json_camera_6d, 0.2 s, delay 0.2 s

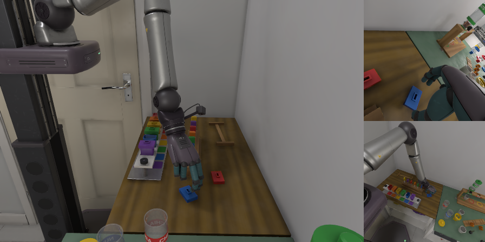R 19 168 670, -2 91 42, 45 38 -80, 64, tips 15 7 124, 24 87 125, 6 87 125, -10 40 66, -21 39 59. Camera 493, 1 -91 -42
{"arm": {"position": [0.019, 0.168, 0.670], "rotation": [0.891, -0.179, 0.417, 0.453, 0.383, -0.805], "gripper": 0.064, "thumb": [0.015, 0.007, 0.124], "index": [0.024, 0.087, 0.125], "middle": [0.006, 0.087, 0.125], "ring": [-0.010, 0.040, 0.066], "little": [-0.021, 0.039, 0.059]}}

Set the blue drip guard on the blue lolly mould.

{"arm": {"position": [0.020, 0.189, 0.675], "rotation": [0.890, -0.182, 0.417, 0.455, 0.378, -0.806], "gripper": 0.064, "thumb": [0.015, 0.007, 0.124], "index": [0.024, 0.087, 0.125], "middle": [0.006, 0.087, 0.125], "ring": [-0.010, 0.040, 0.065], "little": [-0.021, 0.039, 0.059]}}
